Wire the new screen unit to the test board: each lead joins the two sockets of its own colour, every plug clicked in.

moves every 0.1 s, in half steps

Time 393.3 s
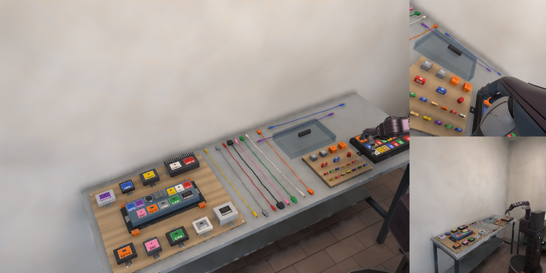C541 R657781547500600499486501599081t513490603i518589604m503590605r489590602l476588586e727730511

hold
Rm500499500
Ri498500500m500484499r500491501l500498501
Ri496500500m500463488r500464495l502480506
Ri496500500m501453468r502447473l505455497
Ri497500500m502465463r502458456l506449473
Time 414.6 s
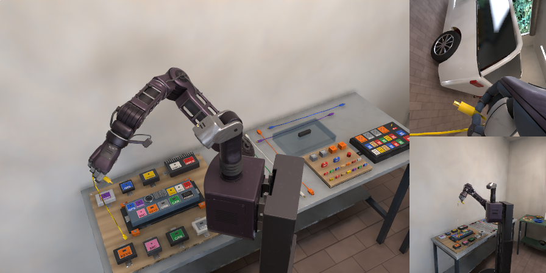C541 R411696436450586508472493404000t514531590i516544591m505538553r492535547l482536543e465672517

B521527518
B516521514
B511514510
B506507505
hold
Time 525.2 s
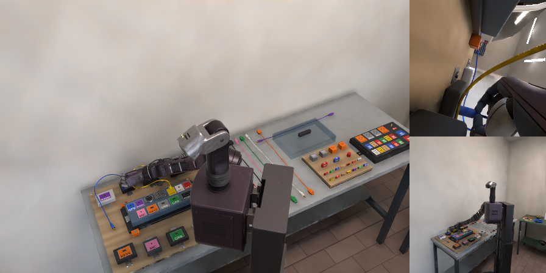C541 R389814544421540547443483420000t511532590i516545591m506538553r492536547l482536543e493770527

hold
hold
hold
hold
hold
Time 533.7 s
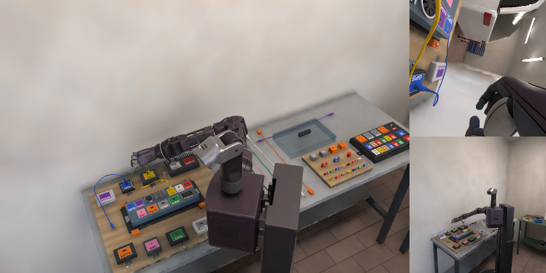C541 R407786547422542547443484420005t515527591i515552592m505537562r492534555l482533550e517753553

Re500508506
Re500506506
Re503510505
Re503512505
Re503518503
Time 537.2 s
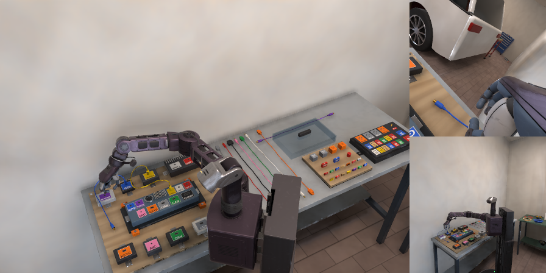C541 R386793508503598480421490440008t514525591i515554592m505537563r492534555l482533550e468761541

R473510460474504469500e439504453
R476516458472504468500
R476528458472504468500
R475538460474502471500
R481570467480502477500
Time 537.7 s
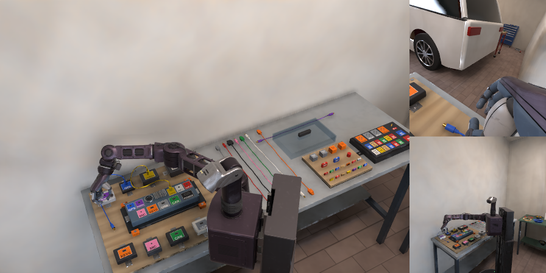C541 R381798498527587458418498443008t514525591i515554592m505537563r492534555l482533550e454764528

R486594477486502485500
R493598489492502491500
R497580495
R501548498
hold
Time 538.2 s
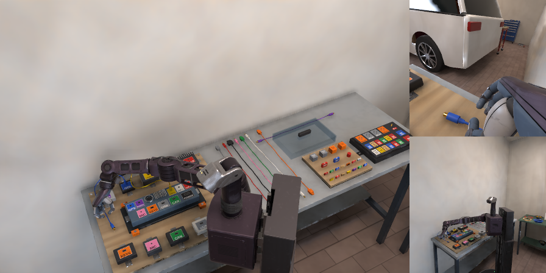C541 R380816496532583454417500444008t514525591i515554592m505537563r492534555l482533550e448774519

hold
hold
R506516489502498501500
R513532479
R516540476500498500500
R513536479
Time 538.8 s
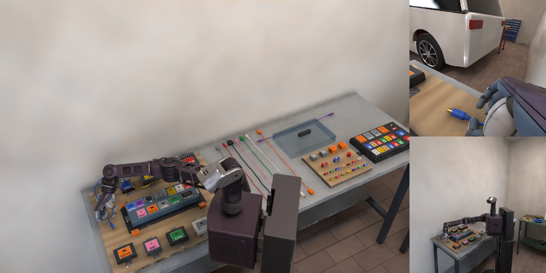C541 R382821493532583455418500443008t514525591i515554592m505537563r492534555l482533550e450777520

R512530483500498500500e508512507
R509522486
hold
hold
hold
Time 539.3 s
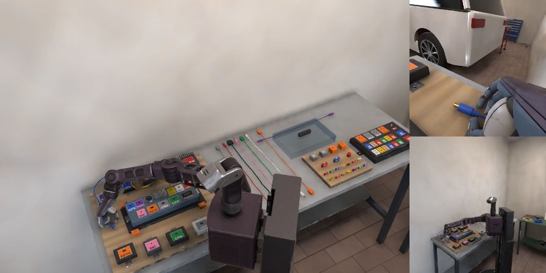C541 R383825491532583455419500442008t514525591i515554592m505537563r492534555l482533550e452779521

Rt500502500i500497500
Rt500505500i500495500
Ri500495500
Ri501494500
R501502498i501494500
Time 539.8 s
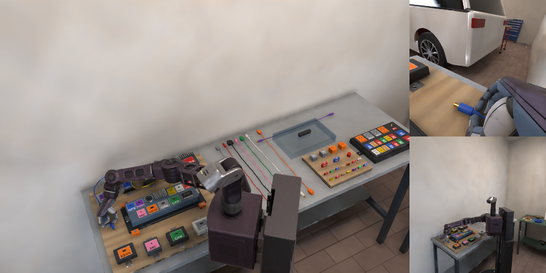C541 R383825491532583455419500442001t515529591i515549592m505537563r492534555l482533550e452779521

Rt500502500i501494500
Rt500499500i500498499
Rt500505497i501494496m500500499r500500499l500500499
Rt501510495i502490493m500500497r500500497l501500498
Rt501508496i502491495
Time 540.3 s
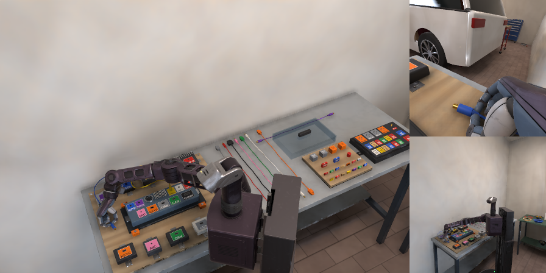C541 R383825490532583455419500442000t515530590i516545591m505537561r492534554l482533549e451779521

Rt500505498i501495497m500500497l501501498
Rm500500497r500500498l501500498
Rr500500498
Rm500500497r500500498l500500498
hold
Ri501494497m500500498r500500498l500500498
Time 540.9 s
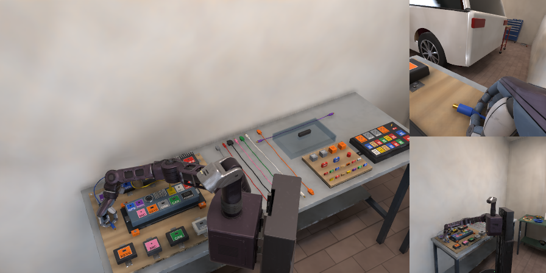C541 R383825490532583455419500442000t515530590i516544592m505537556r492534551l483533546e452779521

R503492499m500500498r500500498l500500498
R503468499501500503500
R503444499506500506500
R504432501515500513500m500501498r500501499l500501499
R508432502524500518500
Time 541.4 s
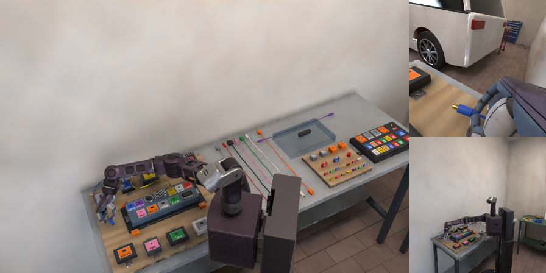C541 R383817491529586459419499442000t514530590i516544592m505537554r492534548l482533544e454775526

R512436502528500524500t501506497
R514438502531500527500r499501499l500501500e534446545
R514440502533500527500t501507497i502493496e530444537
R512442502533500527500t501509496i502492495e526446529
R513448504531498527500t501510495i501490494r500501499e529452528
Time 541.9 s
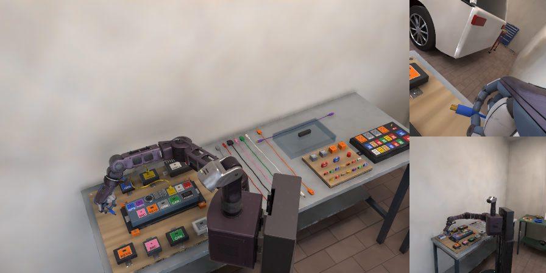C541 R386802493509598484419498442000t514530590i518544592m505538552r491536547l482535543e462762536

R515454507531498527500t502511494e528458524
R518460508531498527500t502512494i502489493
R518462508533498527500
R522468511534496526500
R521474513534496526500t503513493i502489493
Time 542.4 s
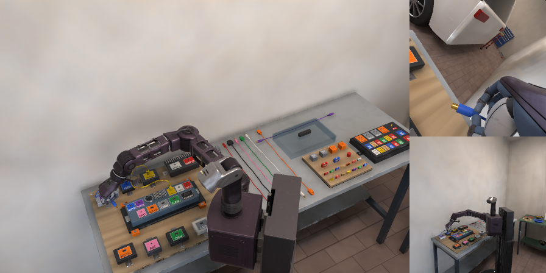C541 R389792496486598511421495439000t513530591i516543591m505538552r491536547l482535543e469753541

R523480514532496525500
R523484514531496527500
R524484516533496527500
R524486516534494526500
R524490516534494526500
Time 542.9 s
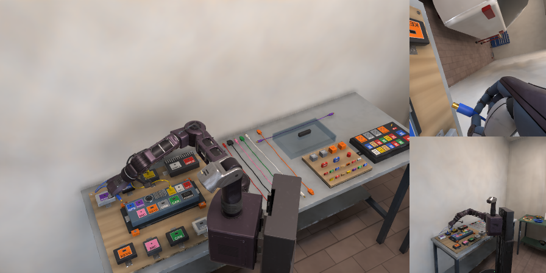C541 R394787501464586536424495435000t513530591i516543591m505538552r491536547l482535543e476751546

R525492519534494526500l500500499
R525492519533496527500t502509496i501492496
R525498519534496526500t502507496i501493496
R524512518534496526500t502506497i501494497
R522528517529496522500t502507497
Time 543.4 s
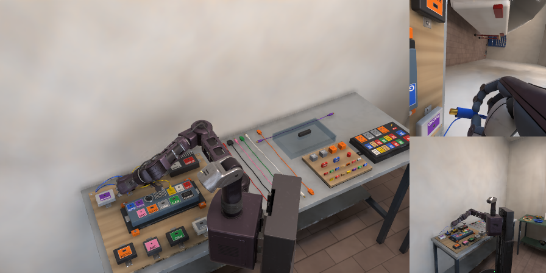C541 R399786507445563556428498431000t513530591i520542592m505538552r491536547l481535542e483755549

R514550509517496514500i497495497
R506558502508498507500e504528501
R501540498
R499516497
hold
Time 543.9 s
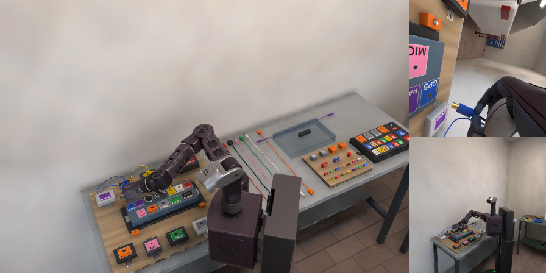C541 R401795508440554559429499430000t513530591i516543592m505538552r491536547l481535542e485760550

hold
hold
hold
hold
hold
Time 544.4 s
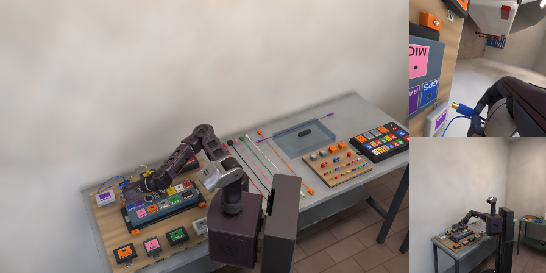C541 R401795508440554559429499430000t513530591i516543592m505538552r491536547l481535542e485760550

R500512500500506506500
R500524500502514513500
R498536499504520520500
R498540499505522525500
R501536498503518524500
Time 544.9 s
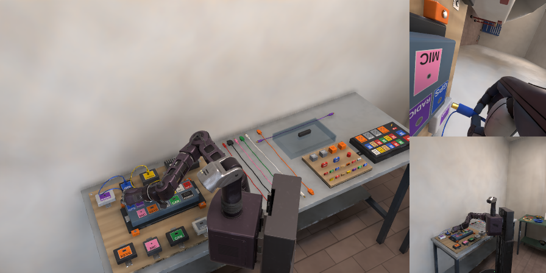C541 R401800509442546567422491438000t513530591i516543592m505538552r491536547l481535542e481768548

R501528498502516520500
R501516498
R501508498
hold
hold
hold
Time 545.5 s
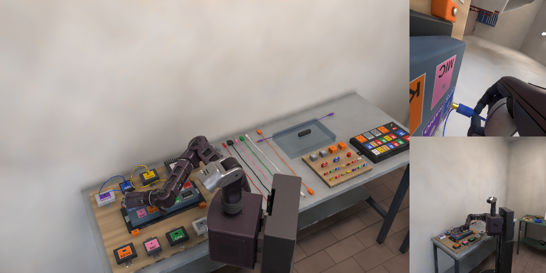C541 R401804509443540572419485444000t513530591i516543592m505538552r491536547l481535542e480773546

R498502499
R497504501
R499508502
R500510500
R501510496499500502500
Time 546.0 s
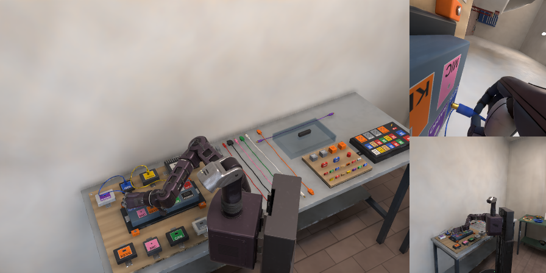C541 R401805509443540572419485444000t513530591i516543592m505538552r491536547l481535542e480774546

R502508494
R504508493
R504508493t502508496i501493496
R504508493t503510495i502492495
Rt503511495i502491494
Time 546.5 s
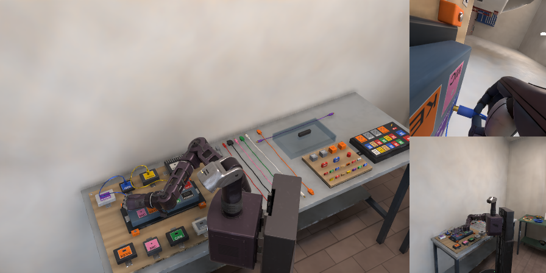C541 R401806508442540571419484444000t512530591i516543592m505538552r491536547l481535542e480775546

Rt503512494i502490493
Rt504513493i503489492
Ri503488492
R500508500
R502514501499500502500
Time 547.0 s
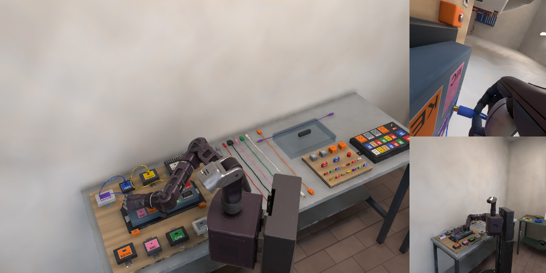C541 R401806508442539571419484444000t512530591i516543592m505538552r491536547l481535542e479775546

R502520501499500504500
R501526503
R499524502
R499524502
hold
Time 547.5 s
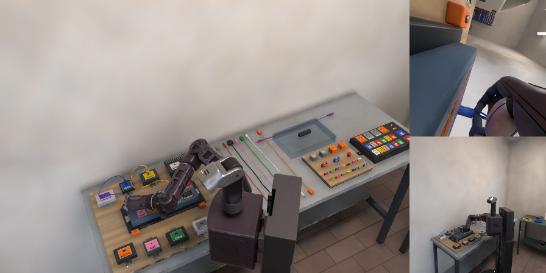C541 R401808508441538571420481444000t512531591i516544592m505538552r491536547l481535542e480777545

hold
R500508500l500500501
R499502497t504508495i502493495m500499502r500499502l500500502
R499500497t503501498i500502498m500499503r500499503l501499503
Rt503496500i499508500m500499506r500498507l501499504
Ri499509501r500499504
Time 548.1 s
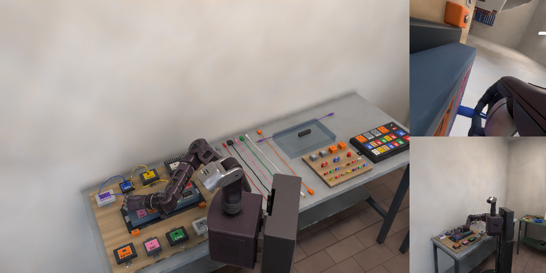C541 R401808508442539571419482444000t513529590i516547591m505537556r492535550l482534545e480777545

Rt502496500i499507501
Ri500502500m500500502r500500502l500500501
Rm500500504l500500501
Rt502498501l500500501
Rr500500501l500500501
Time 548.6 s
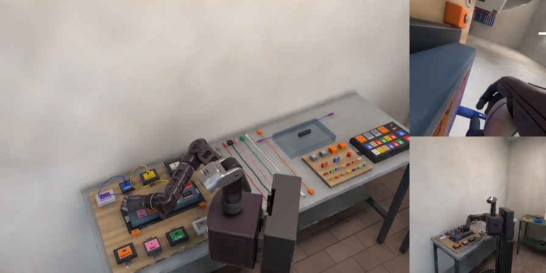C541 R401808508442539571419482444007t514525590i515553592m505536562r492534554l482534548e480776545

R507494490t502500501r500500501l500500501
R518484476t500501500l500500501
R523474468e496518492
R521466467t499501500e515564486
R516460478t499501500e533600477
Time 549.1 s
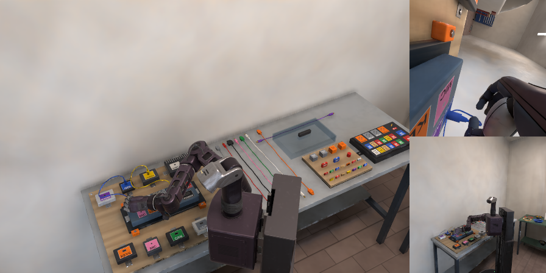C541 R405803503442539571419482443006t515526591i515553592m505536562r492534555l482534549e480781544

R509454492e536606467
R503450499e528610452
R497448495501500503500e518636411
R497450495503500503500e508654366
R498460499e500644332
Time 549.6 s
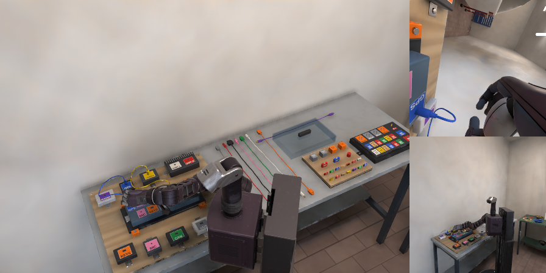C541 R406790503442538572419482444006t514526591i515552592m505536562r492534555l482534549e486809529

R499504497
hold
hold
hold
hold
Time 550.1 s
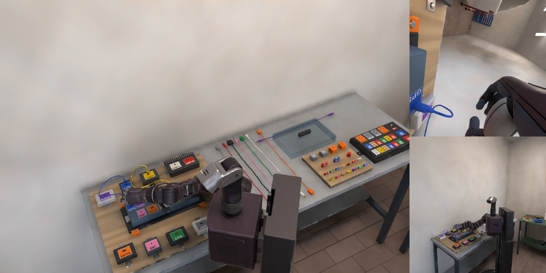C541 R405791502441538571420482443006t514526591i515552592m505536562r492534555l482534549e486809530

hold
R499496497
R499486497e499488496
R501474498e499474496
R501460498e499462497
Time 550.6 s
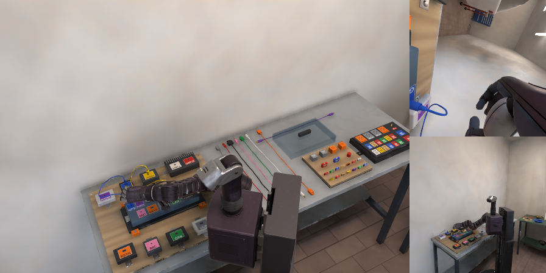C541 R405787502441538571420482443006t514526591i515552592m505536562r492534555l482534549e485806529

R501450498e494462494
R501450498e496460494
R501456498e499458496
R501458498e500456500
R500458500e499460496
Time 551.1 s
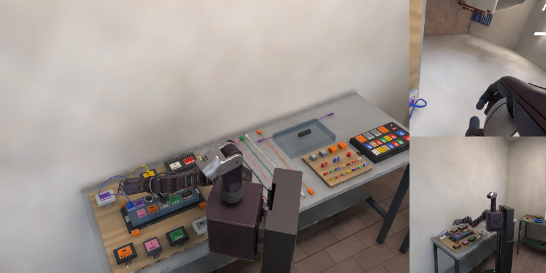C541 R405776502441538571420482443006t514526591i515552592m505536562r492534555l482534549e485796529

R500460500e501460498
R501462498e500458500
R501462498e499454502
R499460497e501460498
R499458497e501458498
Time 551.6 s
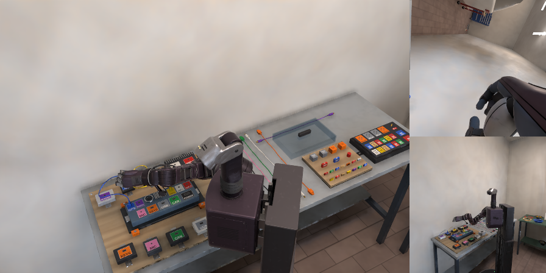C541 R405765502441538571420482443006t514526591i515552592m505536562r492534555l482534549e485786529

R501456498e499458496
R501458498e500454500
R501458498e500454500
R501458498e499452502
R501460498e500450506
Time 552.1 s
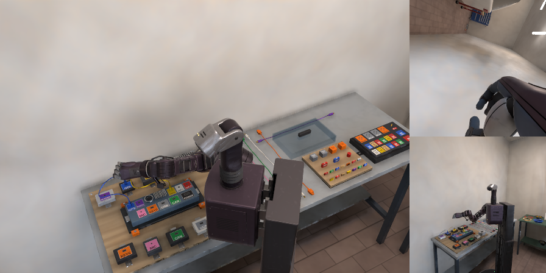C541 R405754502441538571420482443006t514526591i515552592m505536562r492534555l482534549e485775529

R500468500e505454504
R500482500e508470502
Re505488497
hold
hold
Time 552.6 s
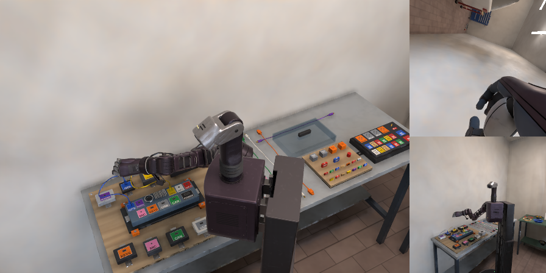C541 R405751502441538571420482443006t514526591i515552592m505536562r492534555l482534549e486769529

hold
B500499499
B498494495
B495488490
B493482485
B490476480
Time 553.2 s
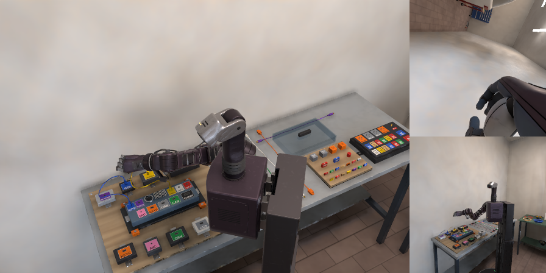C541 R410751509443538573418482445006t514526591i515552592m505536562r492534555l482534549e491769534

R500500500 B488470474
B486466470
B483460466
B481455462
B479451458
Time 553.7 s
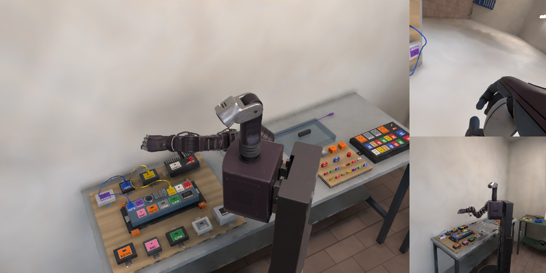C541 R433751538452538579412482455006t514526591i515552592m505536562r492534555l482534549e517769553

B478448455
B476445452
B474442449
B473439447
B473438447
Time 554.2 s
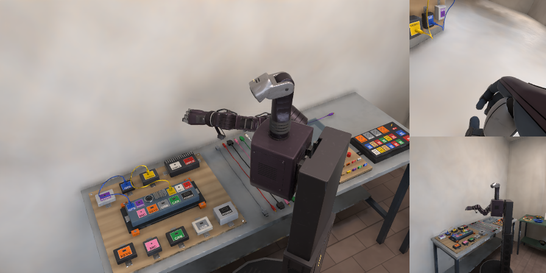C541 R476751577467538586406482472006t514526591i515552592m505536562r492534555l482534549e560769576

B472436445
B472437445
B472437445
B472437445
B473438446
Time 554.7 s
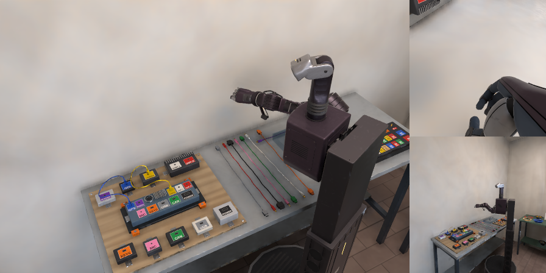C541 R531751610486538591402482492006t514526591i515552592m505536562r492534555l482534549e614769592

B474440448
B475442450
B477446453
B478449456
B480452459
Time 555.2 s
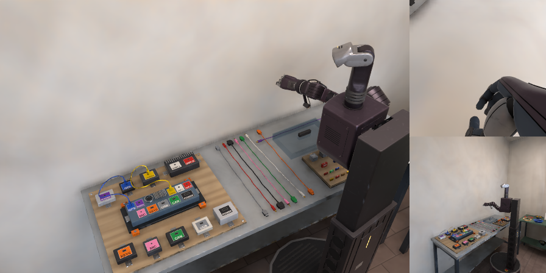C541 R585751630503538592402482510006t514526591i515552592m505536562r492534555l482534549e664769597

B481456462
B484462467
B486467472
B489472476
B491477481
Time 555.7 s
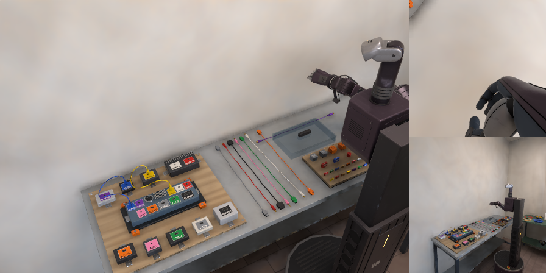C541 R622751637514538591404482522006t514526591i515552592m505536562r492534555l482534549e696769595

B493483485
B496489491
B498495496
hold
hold
